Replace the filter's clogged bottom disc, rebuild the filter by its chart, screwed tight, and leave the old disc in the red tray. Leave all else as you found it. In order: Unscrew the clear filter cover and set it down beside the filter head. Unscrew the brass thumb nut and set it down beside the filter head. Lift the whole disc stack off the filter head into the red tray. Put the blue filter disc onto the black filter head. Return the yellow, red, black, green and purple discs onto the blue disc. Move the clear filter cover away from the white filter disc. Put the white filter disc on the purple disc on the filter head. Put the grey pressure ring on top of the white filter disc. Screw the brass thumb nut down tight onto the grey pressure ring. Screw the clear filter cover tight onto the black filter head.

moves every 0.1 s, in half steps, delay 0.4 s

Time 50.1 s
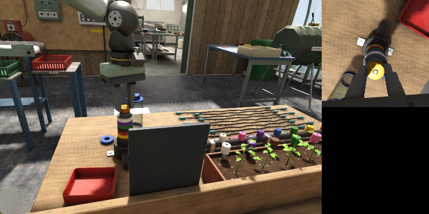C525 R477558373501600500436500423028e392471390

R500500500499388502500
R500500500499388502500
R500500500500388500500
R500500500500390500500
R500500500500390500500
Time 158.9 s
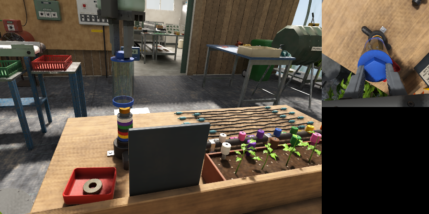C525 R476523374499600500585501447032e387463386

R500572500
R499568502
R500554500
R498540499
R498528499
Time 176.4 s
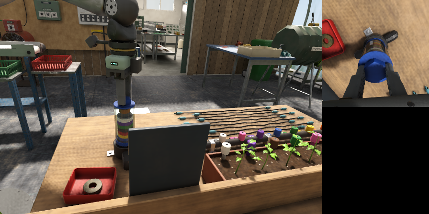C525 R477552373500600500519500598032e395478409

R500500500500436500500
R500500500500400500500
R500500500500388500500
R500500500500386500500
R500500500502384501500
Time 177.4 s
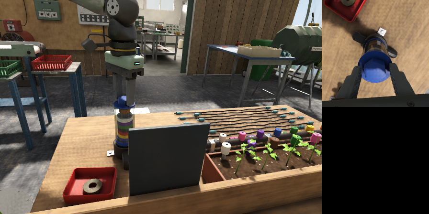C525 R477552373500600500416500554046e394474403

R499500502499384502500
R500500500499386502500
R500500500502386501500
R500500500502386501500
R500500500500386500500
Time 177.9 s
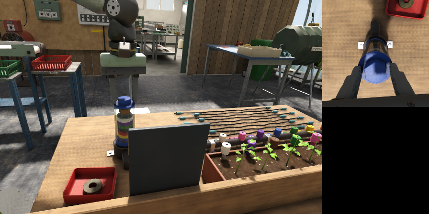C525 R477552373500600500408500460046e393472399

R499500502500384500500
R500500500500384500500
R501500498500386500500
R500500500500386500500
R500500500500386500500
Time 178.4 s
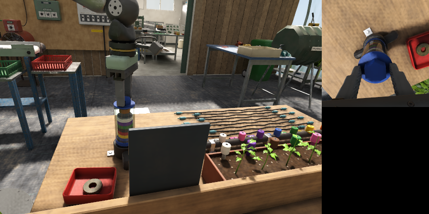C525 R477552374500600500504500400046e391469391

R500500500500384500500
R500500500499384502500
R500500500499386502500
R500500500500404500500
R500500500500448500500
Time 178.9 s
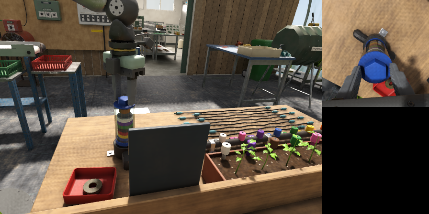C525 R477552373500600500590500457046e390469384

hold
hold
hold
R500500500502500501460
R500500500502500501460
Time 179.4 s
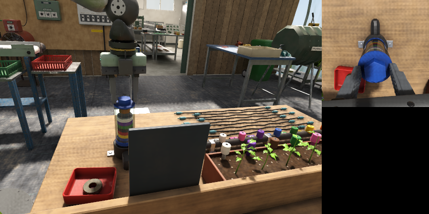C525 R477552373500600499594501533046e390470380

R500500500500500500460
R500500500501500498490
R500500500501516498490
R500500500500558500490
R500500500501592498500
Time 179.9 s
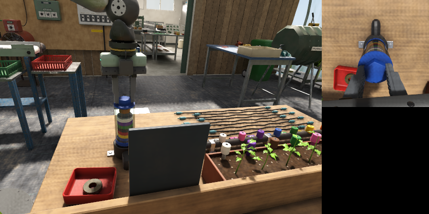C525 R477552373499600500594501533032e390470380

R500500500499604498500e502492530
R500500500498606499500
R500500500498606499500
R500500500498606499500
R500500500498606499500
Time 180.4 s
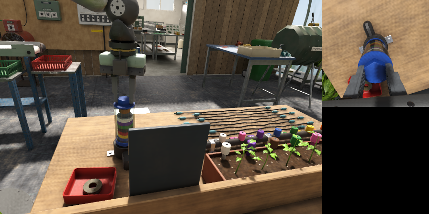C525 R477552373500600501597501475032e391469384

R500500500498608499500
R500500500498608499500
R500500500498606499500
R500500500498606499500
R500500500500606500500
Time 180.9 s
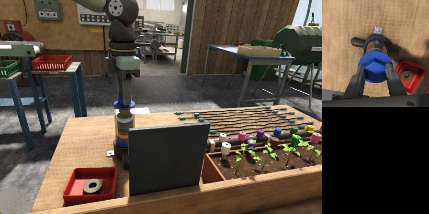C525 R477552373500600501530501405032e391469390

R500500500499606502500
R500500500499606502500
R500500500499606502500
R500500500499606502500
R500500500499606502500
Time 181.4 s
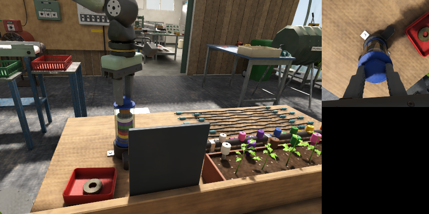C525 R477552373500600501435501424032e392470396

R500500500499600502500e505514525
R500500500499586502500
R500500500499570502500
R500500500500552500500
R500500500500538500500
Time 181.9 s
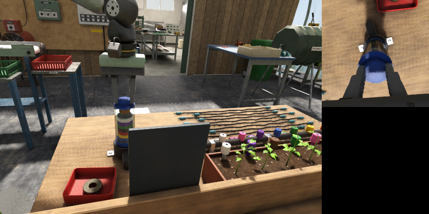C525 R477553373500600500401500512032e393473401

R500500500500530500500
R500500500500520500500
R500500500500510500500
hold
hold
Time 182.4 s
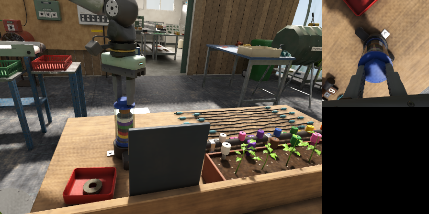C525 R477553373500600500416500555032e394474404

R500500500500506500520
hold
hold
hold
R500492500
R500472500
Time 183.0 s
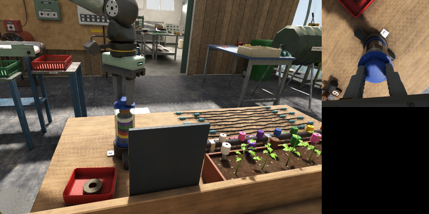C525 R477553373500600500418500557052e394474404

R492452500500500500528
R471442500
R448440501
R426446503
R412454503
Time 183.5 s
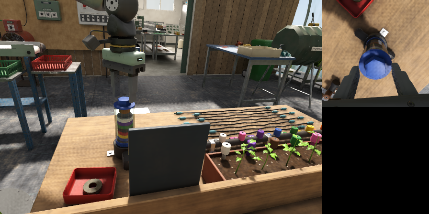C525 R476547373500600500419500558080e393472404

R406456501
R406458501499500502500
R410460502
R420464503
R439472501
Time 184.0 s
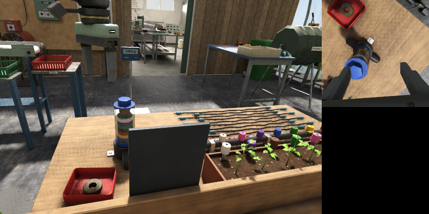C525 R456533374501600501419500558080e376451409

R464482502
R485492500
hold
hold
R500500500
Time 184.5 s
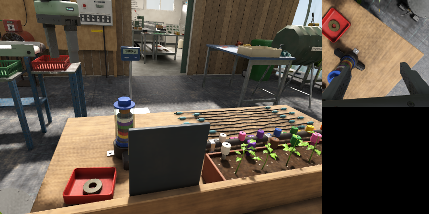C525 R437524374500600500419500558080e359438410

hold
hold
hold
hold
hold
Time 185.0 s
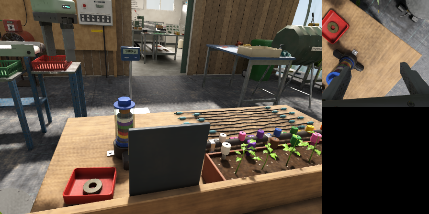C525 R437524374500600500419500558080e358438410

hold
hold
hold
hold
hold
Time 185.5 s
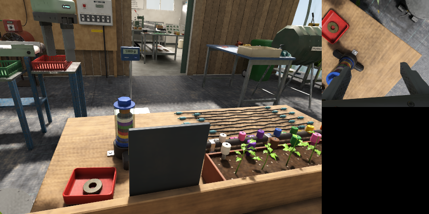C525 R437524374500600500419500558080e358438410

done
